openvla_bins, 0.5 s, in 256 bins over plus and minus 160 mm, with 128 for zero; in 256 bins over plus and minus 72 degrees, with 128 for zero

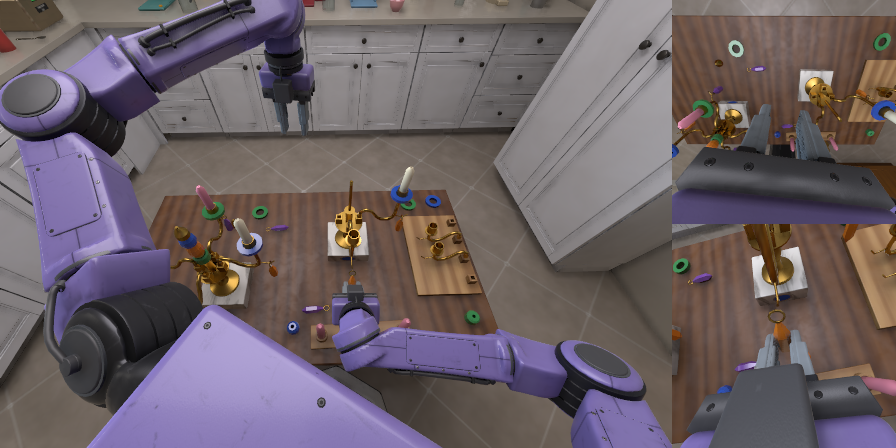R 40 159 631, 0 -18 98, 100 -1 0, 19. L -93 -219 576, 0 59 81, 99 12 -9, 35. Base. Head 29 54. Camera 745, 0 -58 -81

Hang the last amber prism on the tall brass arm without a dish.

129 123 150 128 128 128 0 128 128 128 128 128 128 96 128 128 128 128 128
